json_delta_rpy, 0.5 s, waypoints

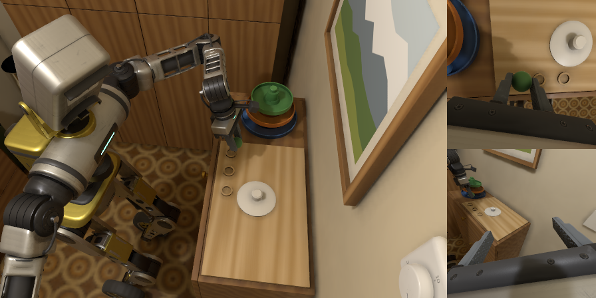R 352 -382 286, 66 71 -25, 73 -53 42, 110. L 412 178 96, 30 -3 -95, -10 -100 0, 34. Base. Camera 522 -406 881, -14 57 -81, 97 26 1

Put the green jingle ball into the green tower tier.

{"right": {"position": {"x": 0.1, "y": 0.0, "z": 0.0}}, "left": {"position": {"x": 19.9, "y": 145.1, "z": 46.2}, "rotation": {"roll": -0.3, "pitch": -0.6, "yaw": 22.2}, "grip": 0.22}, "base": {"forward": 0.1, "left": 0.0, "turn_left": 0.0}}
